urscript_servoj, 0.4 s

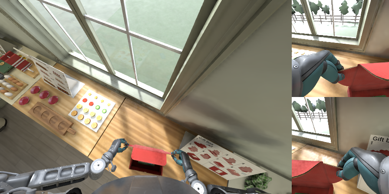R joints -28 70 -74 129 112 59 -24, 90 -188 198, 15 52 -84, 93 -37 -6, 0, tips 15 38 124, 23 50 125, 7 53 124, -10 40 62. L joints -5 70 -82 131 129 43 -46, 148 138 196, -4 -53 -85, -100 -3 6, 0, tips 15 -38 124, 24 -49 125, 6 -53 125, -10 -40 60. Torso joints 676. Base. Head 0 69. Camera 216 0 964, 36 0 -93, 0 -100 0
servoj([-0.4962, 1.2222, -1.2874, 2.2499, 1.9488, 1.0320, -0.4269]) # right
rq_move(255) # right
set_thumb([0.015, 0.038, 0.124]) # right
set_index([0.023, 0.050, 0.125]) # right
set_middle([0.007, 0.053, 0.124]) # right
set_ring([-0.010, 0.040, 0.062]) # right
servoj([-0.0951, 1.2162, -1.4354, 2.2797, 2.2548, 0.7470, -0.7983]) # left
rq_move(255) # left
set_thumb([0.015, -0.038, 0.124]) # left
set_index([0.024, -0.049, 0.125]) # left
set_middle([0.006, -0.053, 0.125]) # left
set_ring([-0.010, -0.040, 0.060]) # left
set_torso([0.676])
set_base([0.000, 0.000, 0.0000])
set_head([0.0003, 1.1988])

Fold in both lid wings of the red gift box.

servoj([-0.5608, 1.0969, -1.2594, 2.2500, 2.0302, 1.2441, -0.3475]) # right
set_thumb([0.017, 0.055, 0.118]) # right
set_index([0.021, 0.041, 0.122]) # right
set_middle([0.006, 0.047, 0.121]) # right
set_ring([-0.010, 0.041, 0.057]) # right
servoj([-0.1951, 1.1177, -1.4126, 2.2854, 2.2501, 1.0189, -0.6593]) # left
set_thumb([0.017, -0.053, 0.118]) # left
set_index([0.022, -0.041, 0.122]) # left
set_middle([0.005, -0.045, 0.121]) # left
set_ring([-0.010, -0.041, 0.057]) # left
set_base([0.000, 0.000, 0.0005])
set_head([0.0004, 1.1976])
